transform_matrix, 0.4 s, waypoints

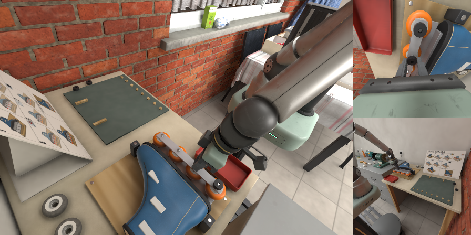R 485 7 107, 8 -27 -96, 96 29 0, 26. Base. Camera 761 102 526, -59 -43 -69, -69 71 14
matrix: -0.274 0.958 0.079 0.485 0.921 0.285 -0.266 0.007 -0.278 -0.001 -0.961 0.107; gripper: 0.026
base: 0.000 0.000 0.000

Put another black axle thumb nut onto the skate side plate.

matrix: -0.463 0.876 0.133 0.484 0.841 0.482 -0.244 0.007 -0.278 -0.001 -0.961 0.099; gripper: 0.000
